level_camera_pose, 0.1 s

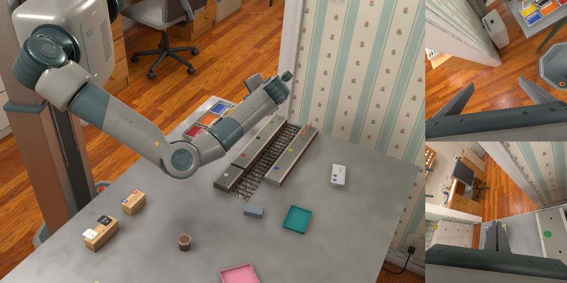R 122 834 1261, -21 61 76, 50 74 -45, 2. L -28 664 1644, 38 92 -5, -73 27 -62, 128. Base. Camera 900, 0 63 78, 100 0 0
R531708565479561576550574455002 L493666661538592495427527438128 B500500500

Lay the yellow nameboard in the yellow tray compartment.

R529711567478559578549575456002
